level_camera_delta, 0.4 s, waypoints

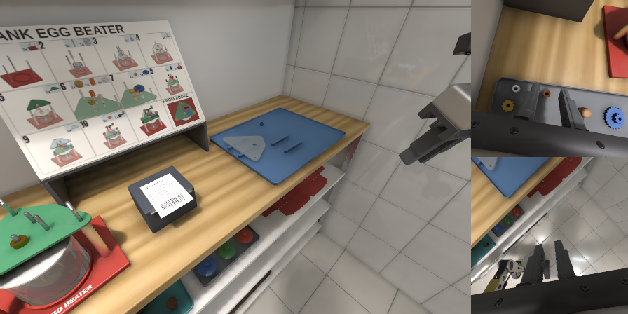R 290 189 256, -7 94 33, 98 0 20, 18. L -610 347 226, 45 83 33, 61 0 -80, 31. Base. Camera 418, 0 60 80, 100 0 0

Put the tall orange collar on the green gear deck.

R500500500 L502527501 B500500500
